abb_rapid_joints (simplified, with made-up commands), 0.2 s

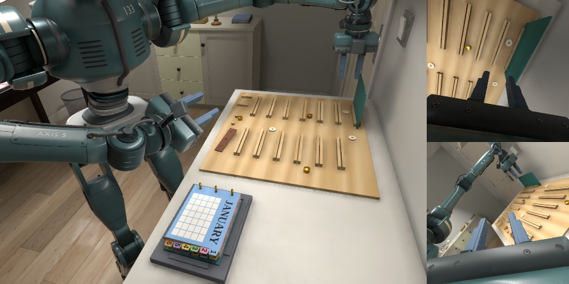R joints 87 40 -105 100 11 39 -80, 427 34 235, -15 99 -5, 84 10 -53, 40. L joints 108 61 -115 58 -79 85 -59, 512 542 170, 3 1 -100, 80 59 3, 32. Torso joints 422. Base. Camera 863 -327 521, -63 54 -56, 68 73 -6
T_ROB_R: MoveAbsJ [87.2,39.9,-104.9,99.7,10.7,39.3,-80.1], v10, fine, tool0;
T_ROB_R: g_MoveTo 39.6;
T_ROB_L: MoveAbsJ [107.7,61.4,-114.5,58.1,-78.6,85.2,-58.9], v10, fine, tool0;
T_ROB_L: g_MoveTo 32.3;
Set_torso [422.4];
Set_base [0.0,0.0,0.0];

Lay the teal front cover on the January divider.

T_ROB_L: MoveAbsJ [105.1,59.4,-113.4,49.3,-77.5,84.9,-72.0], v200, fine, tool0;
Set_base [0.0,-0.1,0.0];
